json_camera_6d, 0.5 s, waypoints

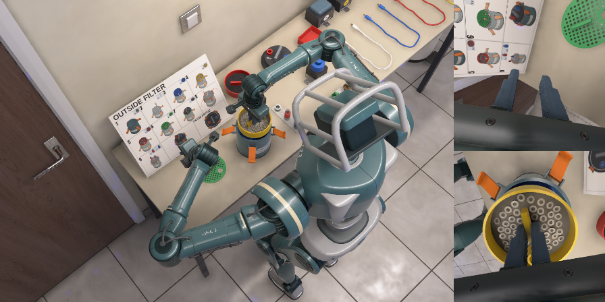R 94 -112 1673, 5 45 89, -64 -68 37, 7. L -137 21 1606, -36 4 93, 56 81 18, 30. Base. Camera 1655, -5 -44 -90
{"right": {"position": [0.094, -0.112, 1.673], "rotation": [-0.769, 0.587, -0.251, -0.637, -0.676, 0.371], "gripper": 0.007}, "left": {"position": [-0.137, 0.021, 1.606], "rotation": [0.751, -0.581, 0.313, 0.556, 0.813, 0.176], "gripper": 0.030}, "base": [0.000, 0.000, 0.000]}

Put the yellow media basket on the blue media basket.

{"right": {"position": [0.094, -0.093, 1.715], "rotation": [-0.769, 0.588, -0.250, -0.637, -0.677, 0.368], "gripper": 0.000}, "left": {"position": [-0.137, 0.021, 1.605], "rotation": [0.749, -0.583, 0.314, 0.556, 0.812, 0.178], "gripper": 0.030}, "base": [0.000, 0.000, 0.000]}
